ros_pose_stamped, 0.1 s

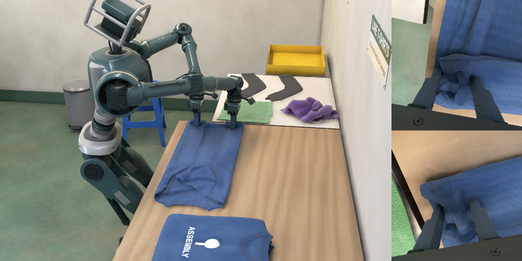R 519 97 816, -3 -7 -100, -22 -97 8, 39. L 351 140 817, -1 -9 -100, -21 -97 9, 44. Base. Camera 313 -1932 1836, 1 89 -46, 100 -3 -2
right_pose: {position: {x: 0.5188, y: 0.0973, z: 0.8157}, orientation: {x: 0.993, y: -0.113, z: -0.012, w: 0.038}}
right_gripper: {position: 0.0389}
left_pose: {position: {x: 0.3510, y: 0.1402, z: 0.8165}, orientation: {x: 0.993, y: -0.106, z: -0.002, w: 0.046}}
left_gripper: {position: 0.0442}
base: {forward: 0.0000, left: 0.0000, turn_left: 0.000}

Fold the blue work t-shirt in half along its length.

right_pose: {position: {x: 0.5187, y: 0.0969, z: 0.8128}, orientation: {x: 0.993, y: -0.113, z: -0.013, w: 0.039}}
right_gripper: {position: 0.0388}
left_pose: {position: {x: 0.3509, y: 0.1402, z: 0.8151}, orientation: {x: 0.993, y: -0.105, z: -0.003, w: 0.047}}
base: {forward: -0.0001, left: -0.0001, turn_left: 0.000}
